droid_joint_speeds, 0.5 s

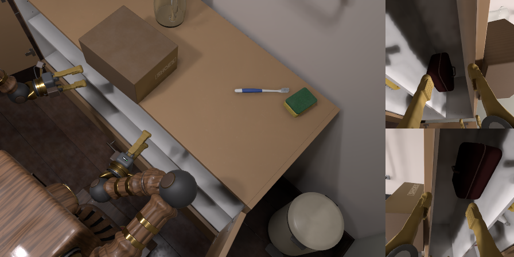R joints 112 8 49 137 12 106 -128, 440 -39 797, 98 13 -14, -15 8 -99, 66. L joints 138 44 -13 128 -64 68 -99, 475 310 777, 90 -43 -8, 10 1 100, 67. Torso joints 161. Camera 163 -381 1846, 36 22 -91, 64 -76 7

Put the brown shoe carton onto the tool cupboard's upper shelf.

[0.43, 0.38, 0.22, -0.16, 0.01, -0.95, -0.45, 0.34, 0.70, -0.36, -0.24, -0.06, -0.11, -0.39, 0.70, 0.33, 0.002]
